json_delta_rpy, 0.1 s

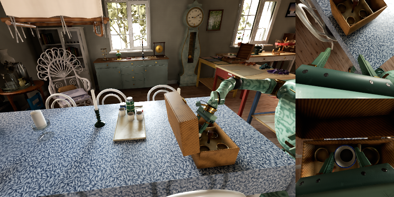R 759 -72 149, 49 9 -87, 20 -98 1, 57. L 493 205 254, 36 -36 -86, -71 -71 0, 80. Base. Camera 1109 563 683, -8 -89 -44, -99 11 -3

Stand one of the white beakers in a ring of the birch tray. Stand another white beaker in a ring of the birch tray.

{"right": {"position": {"x": 0.0, "y": 0.2, "z": -1.5}, "grip": 0.46}}
